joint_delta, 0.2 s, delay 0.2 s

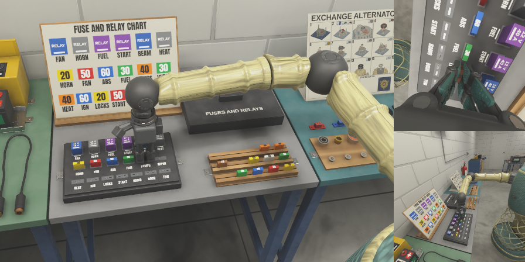R joints 94 21 86 90 94 87 4, 778 62 855, 0 1 -100, 90 -43 0, 7. Torso joints 528. Base. Camera 109 450 1747, 53 -46 -71, -60 -79 6

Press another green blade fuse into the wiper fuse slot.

R503498499498503505499514 B500500500
